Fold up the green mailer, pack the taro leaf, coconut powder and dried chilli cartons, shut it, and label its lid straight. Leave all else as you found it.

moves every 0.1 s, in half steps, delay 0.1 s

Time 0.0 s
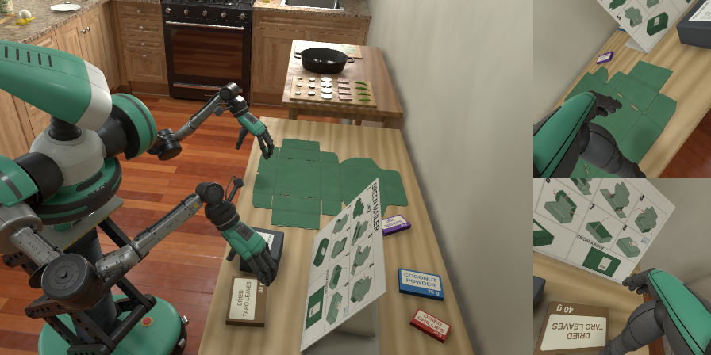C535 R499697429499600500590501456096t515488623i521606624m504606625r487607622l472604602e411673392 L496700568499600500410499544096t515512623i521394624m504394625r487393622l472396602e415707586

hold
R500492500e499506507 L500492500
R497474500e499508520 L499478502e503484497
R497456500498500499500e495500530 L497460500498500499500e503468497
R497448500e493490536 L497448500e503458500
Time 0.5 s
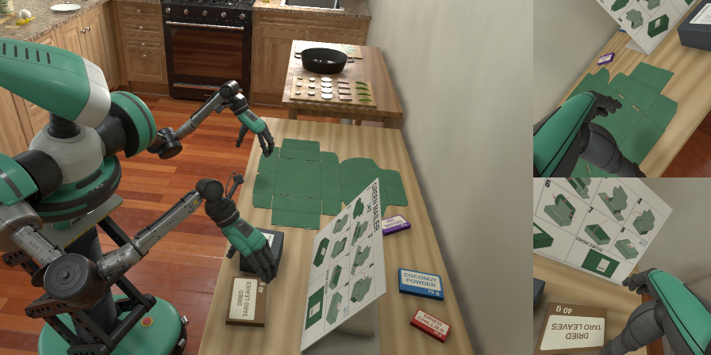C535 R499692429500600500590500456096t515488623i521606624m504606625r487607622l472604602e410674396 L496695568500600500410500544096t515512623i521394624m504394625r487393622l472396602e416704586

R499450502e495484537 L499448502e503454500
R500458500e493480533 L500456500e500456500
R501464498e491482532 L501462498e498458499
R501474498502500501500e490486533 L501470498e494462498
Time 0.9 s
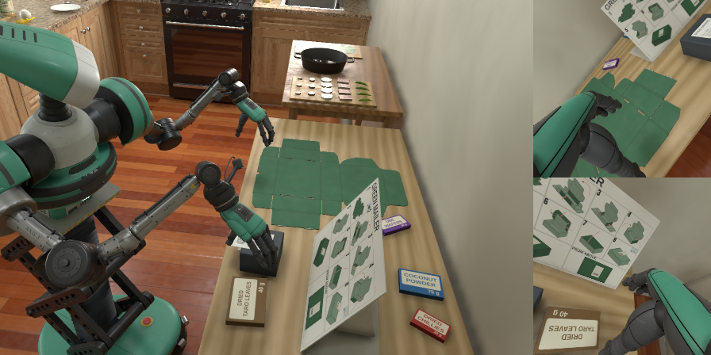C535 R499683430500600499590500456096t515488623i521606624m504606625r487607622l472604602e409671402 L496686568500600500410500544096t515512623i521394624m504394625r487393622l472396602e416696586

Re491498532 L500484500502500501500e493474496
R500502500 L500498500e495492496
hold
hold
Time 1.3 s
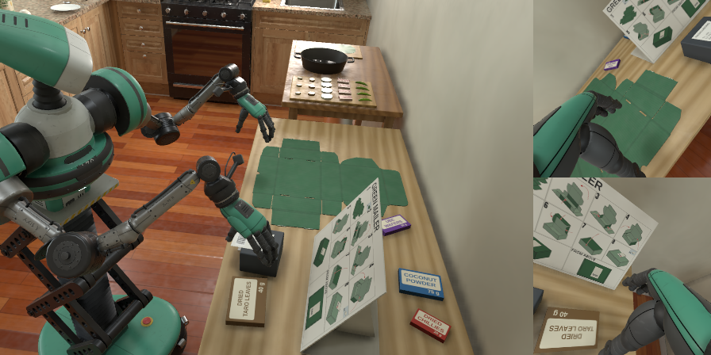C535 R499681430499600500590501456096t515488623i521606624m504606625r487607622l472604602e408670407 L496683569499600500410499544096t515512623i521394624m504394625r487393622l472396602e415691586

R501494498
hold
B500502501
B500506503
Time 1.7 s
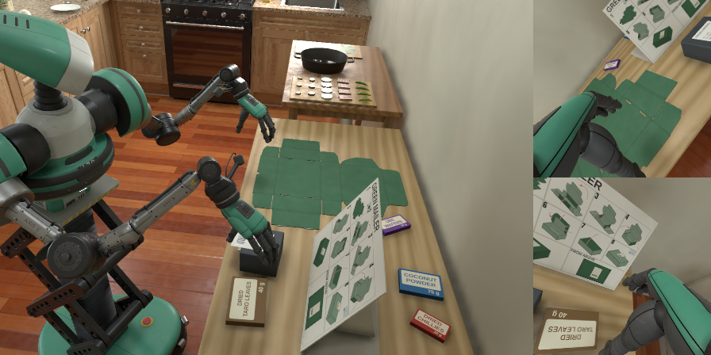C535 R499681430499600500590501456096t515488623i521606624m504606625r487607622l472604602e408669408 L496683569499600500410499544096t515512623i521394624m504394625r487393622l472396602e416691586

B501513505
B501519508
R503500505 B501525510
B501530513
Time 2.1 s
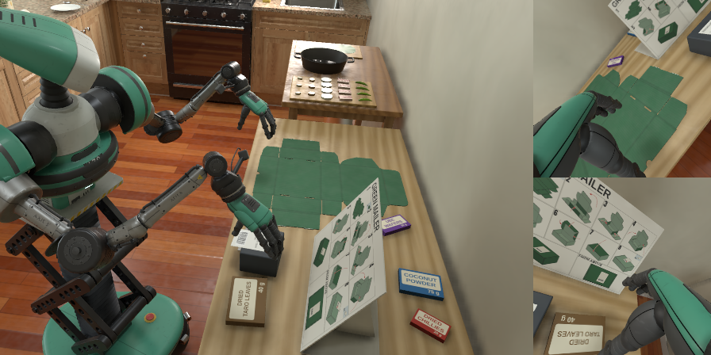C535 R504681439499600500591501458096t515488623i521606624m504606625r487607622l472604602e414669415 L498683578499600500409499542096t515512623i521394624m504394625r487393622l472396602e417691594

B501535515
B501540517
B502545518
B502549520
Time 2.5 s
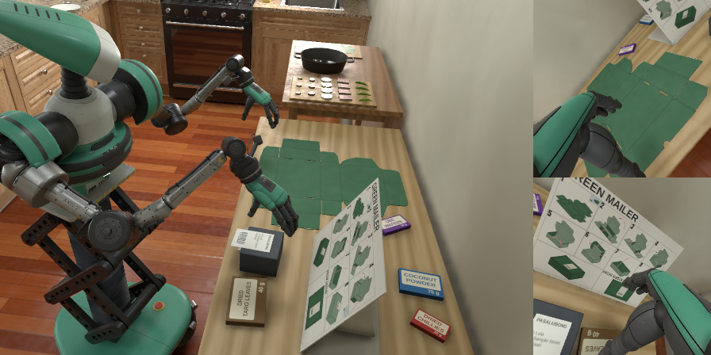C535 R513681458500600500592501462096t515488623i521606624m504606625r487607622l472604602e422669427 L501683596499600500408499538096t515512623i521394624m504394625r487393622l472396602e419691606

B502552521
B502554523
B502556524
B501558524
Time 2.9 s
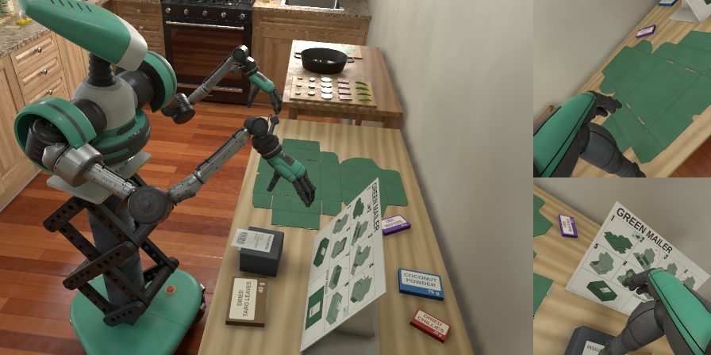C535 R527681492499600500595501469096t515488623i521606624m504606625r487607622l472604602e440669458 L505683629499600500405499531096t515512623i521394624m504394625r487393622l472396602e422691635

B501560524
B502560525
B502560525
B502559525
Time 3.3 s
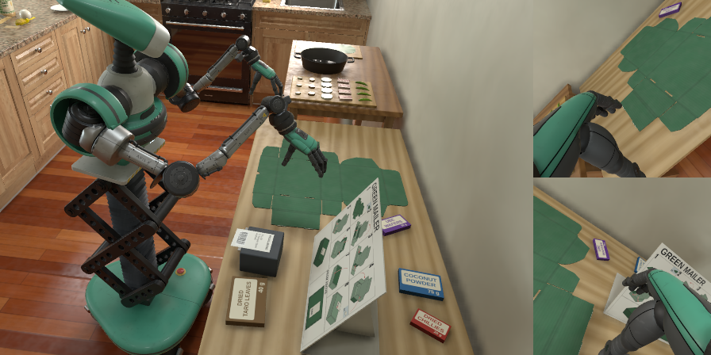C535 R539681528499600500597501476096t515488623i521606624m504606625r487607622l472604602e454669487 L506683663499600500403499524096t515512623i521394624m504394625r487393622l472396602e423691662

B502557524
B502554523
B502552522
B501549520
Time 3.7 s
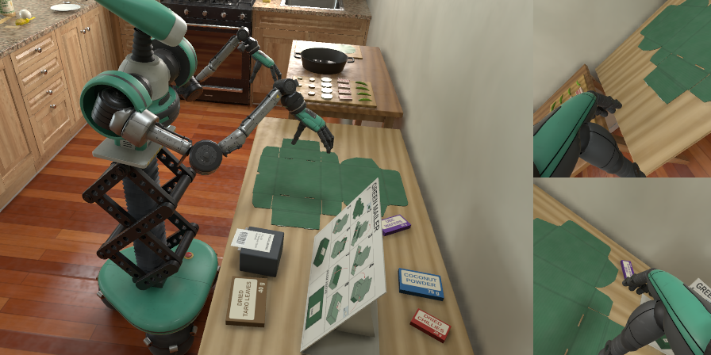C535 R547681561499600500599501483096t515488623i521606624m504606625r487607622l472604602e465669514 L504683694499600500402499517096t515512623i521394624m504394625r487393622l472396602e422691687

B501546519
B502541517
B502536515
B501531513
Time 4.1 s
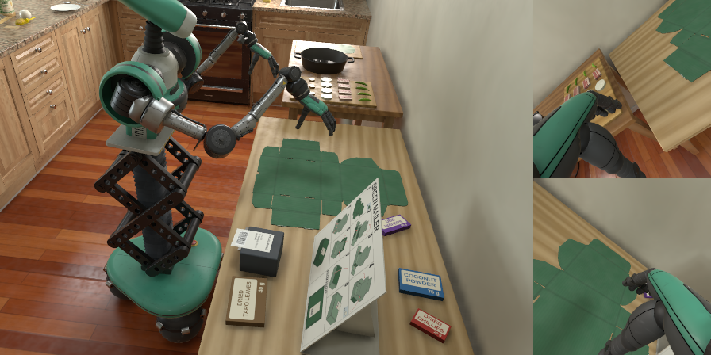C535 R551681587499600500599500488096t515488623i521606624m504606625r487607622l472604602e472669535 L502683717499600500401499512096t515512623i521394624m504394625r487393622l472396602e420691706

B501526511
B501520509
B501514506
B500508503
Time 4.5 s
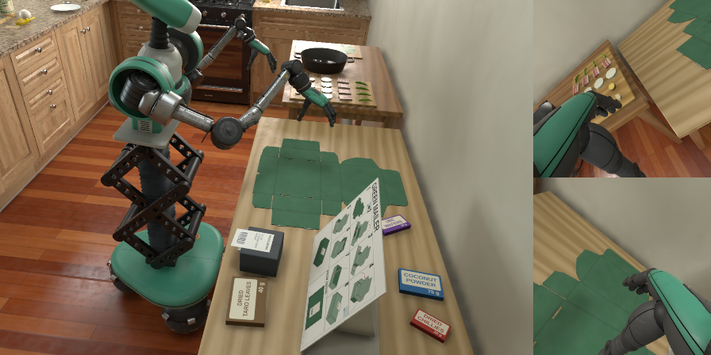C535 R553681600499600500600500491096t515488623i521606624m504606625r487607622l472604602e475669546 L500683729499600500400499510096t515512623i521394624m504394625r487393622l472396602e419691716

hold
hold
hold
hold
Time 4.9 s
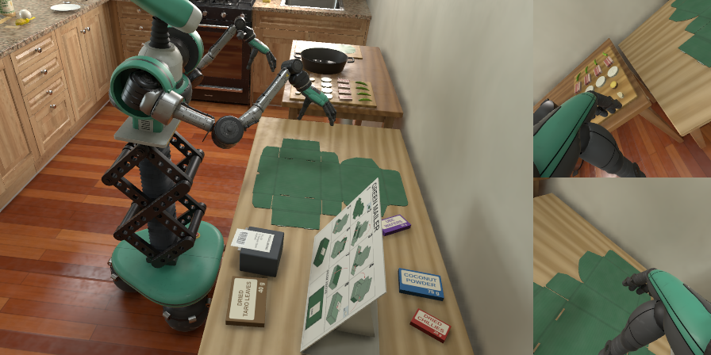C535 R553681600500600500600500491096t515488623i521606624m504606625r487607622l472604602e475669547 L500683729499600500400499509096t515512623i521394624m504394625r487393622l472396602e419691716

hold
hold
hold
hold
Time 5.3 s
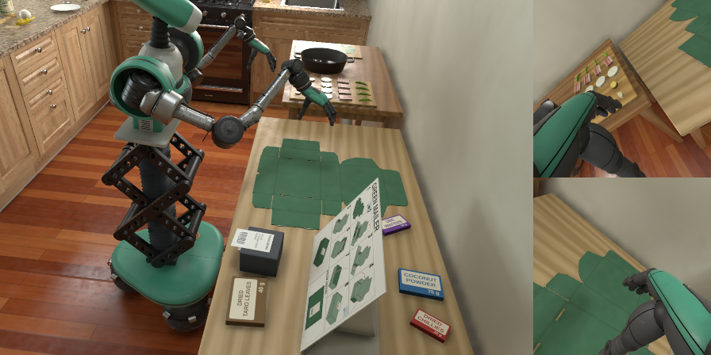C535 R553681601499600500600501491096t515488623i521606624m504606625r487607622l472604602e475669547 L500683729499600500400499509096t515512623i521394624m504394625r487393622l472396602e419691716

hold
Li499500500m500513500r500505501
Li496500500m500539491r500528499l501515506
Li495500500m501557468r501560478l505546502
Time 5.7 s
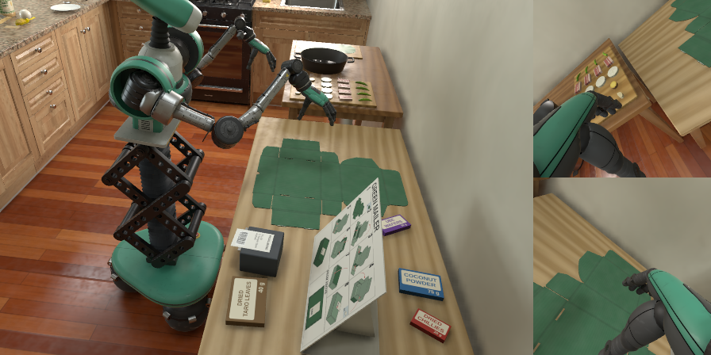C535 R553681600499600500600501491096t515488623i521606624m504606625r487607622l472604602e475669547 L500683729499600500400499509096t515512623i521394624m504401625r487396622l472396602e419691716

Li495500500m502548453r502560452l507564478
Lm502524459r503536447l506549454
Lm501506478r502509465l503521458
Ll500500478
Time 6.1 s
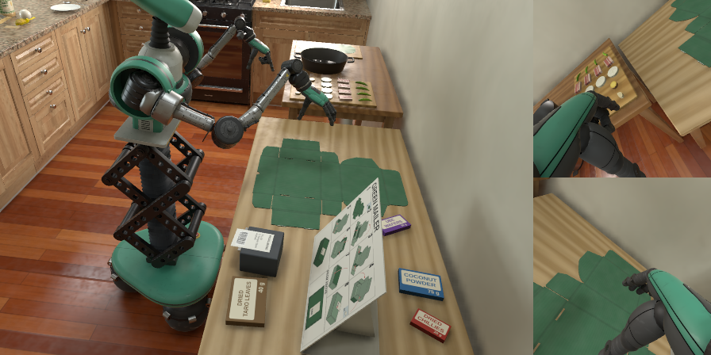C535 R553681600499600500600501491096t515488623i521606624m504606625r487607622l472604602e475669547 L500683729499600500400499509072t515512623i515395624m506456578r490460573l478463574e419691716

Ll500499493
Lm500500499r500500499l500499497
Ri499500500m500490500r500497501 Ll501500498
Ri497500500m500466493r500476499l501488505
Ri495500500m501445471r501442481l505457504 Ll501500499
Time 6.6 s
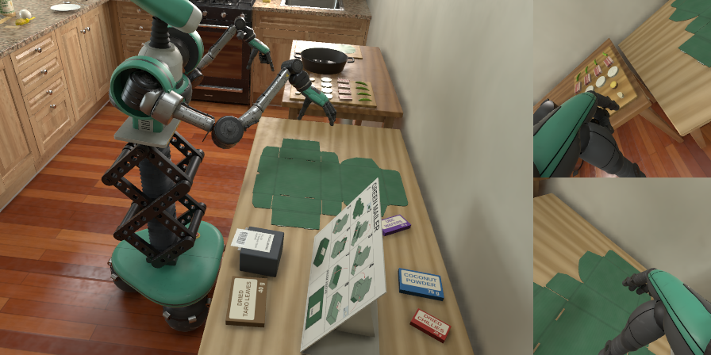C535 R553681600499600500600501491096t515488623i521606624m504601625r487605622l472604602e475669547 L500683729499600500400499509072t515512623i515395624m506456574r490460566l478461560e419691716

Ri495500500m502450457r502439455l507437481
Rm502471461r502460450l506449455
Rl502477457
Rm501498492r501499488l500497475
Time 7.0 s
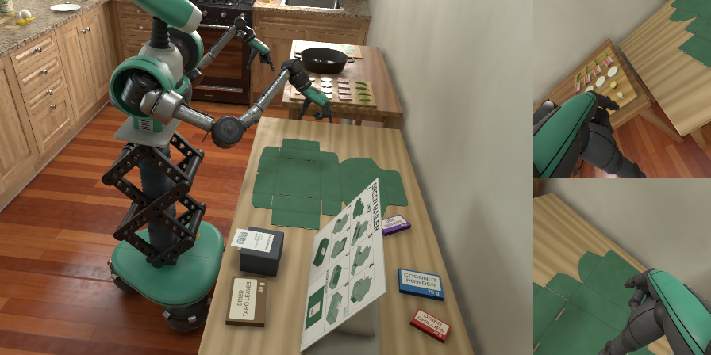C535 R553681600499600500600501491072t515488623i516605624m506545586r489541583l478541587e475669547 L500683729499600500400499509072t515512623i515395624m506456574r490460566l479461560e419691716

Rm500500494r501500497l500500494
Rr501501495l501500496
hold
Rr500500498
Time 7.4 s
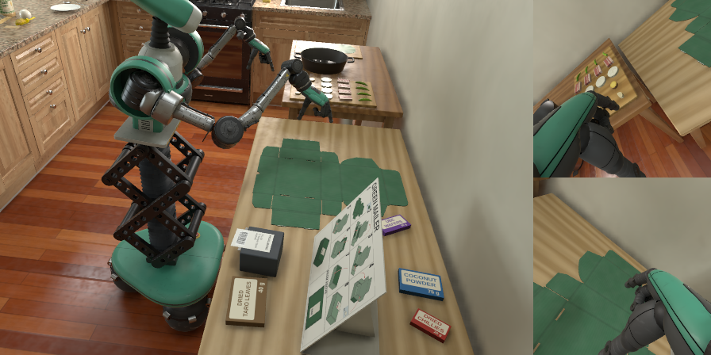C535 R553681600499600500600501491072t515488623i515605624m506544575r490540568l479538561e475669547 L500683729499600500400499509072t515512623i515395624m506456574r490460566l479461560e419691716

Rr500500499
hold
R501502496t500502501i500492502 L503502497t500498501i500508502
R507520467500496497500t500507502i500487502e494502461 L526514469500502497500t500493502i500513502
R516542432500494494500t500512501i500484497e481514429 L553526440500506497500t500488501i500516497
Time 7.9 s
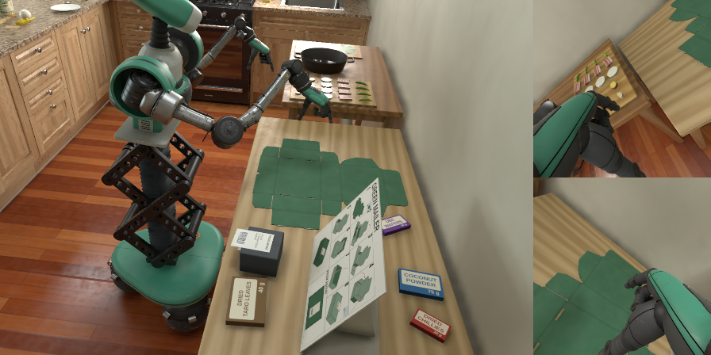C535 R553682598500600499600500492067t515490624i515598625m506544574r490540566l479539560e475670544 L502684727500600500400500510066t515510624i515402625m506456574r490460566l479461560e419691716

R521554410502492494500t500513501i500488494e470532430 L567532423500506497500t500487501i500512494
R521556407502490494500t500510500i500489487e464538441 L571534419500506494500t500490500i500510487
R521554410501490493500i500496492 L572536422498506493500i500504492
R520552412500492494500t500502497i500496492 L569536425498506493500t500498497i500504492
